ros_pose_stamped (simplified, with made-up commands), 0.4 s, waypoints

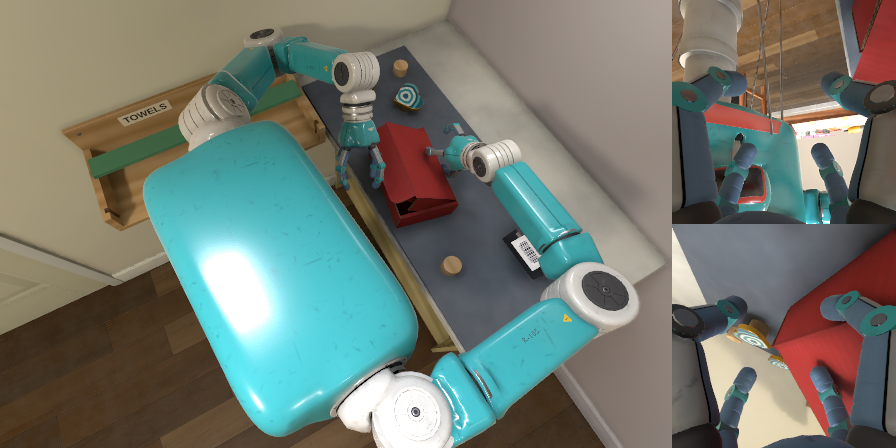R 507 96 98, 22 61 -76, -89 44 10, 71, tips 0 -43 123, 43 0 123, 0 41 123, -43 0 123. L 251 112 171, -29 -59 -75, 90 9 -42, 72, tips 0 43 123, 43 0 123, 0 -42 123, -42 0 123. Base. Camera 5 -165 830, 20 31 -93, 84 -54 1
right_pose: {position: {x: 0.5069, y: 0.0962, z: 0.0983}, orientation: {x: -0.479, y: 0.806, z: 0.222, w: 0.267}}
right_gripper: {position: 0.0709}
right_thumb: {thumb_x: 0.0000, thumb_y: -0.0431, thumb_z: 0.1228}
right_index: {index_x: 0.0429, index_y: 0.0000, index_z: 0.1227}
right_middle: {middle_x: 0.0000, middle_y: 0.0412, middle_z: 0.1234}
right_ring: {ring_x: -0.0426, ring_y: 0.0000, ring_z: 0.1229}
left_pose: {position: {x: 0.2511, y: 0.1122, z: 0.1709}, orientation: {x: 0.579, y: 0.735, z: -0.346, w: 0.073}}
left_gripper: {position: 0.0718}
left_thumb: {thumb_x: 0.0000, thumb_y: 0.0432, thumb_z: 0.1229}
left_index: {index_x: 0.0431, index_y: 0.0000, index_z: 0.1226}
left_middle: {middle_x: 0.0000, middle_y: -0.0420, middle_z: 0.1227}
left_ring: {ring_x: -0.0421, ring_y: 0.0000, ring_z: 0.1229}
base: {forward: 0.0000, left: 0.0000, turn_left: 0.000}

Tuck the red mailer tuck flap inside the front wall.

right_pose: {position: {x: 0.5057, y: 0.0953, z: 0.0964}, orientation: {x: -0.473, y: 0.810, z: 0.221, w: 0.266}}
right_gripper: {position: 0.0737}
right_thumb: {thumb_x: 0.0000, thumb_y: -0.0432, thumb_z: 0.1228}
right_index: {index_x: 0.0461, index_y: 0.0000, index_z: 0.1234}
right_middle: {middle_x: 0.0000, middle_y: 0.0442, middle_z: 0.1234}
right_ring: {ring_x: -0.0429, ring_y: 0.0000, ring_z: 0.1230}
left_pose: {position: {x: 0.2757, y: 0.0948, z: 0.1884}, orientation: {x: 0.592, y: 0.724, z: -0.336, w: 0.118}}
left_gripper: {position: 0.0727}
left_thumb: {thumb_x: 0.0000, thumb_y: 0.0434, thumb_z: 0.1228}
left_index: {index_x: 0.0432, index_y: 0.0000, index_z: 0.1230}
left_ring: {ring_x: -0.0424, ring_y: 0.0000, ring_z: 0.1229}
base: {forward: -0.0003, left: 0.0000, turn_left: 0.000}
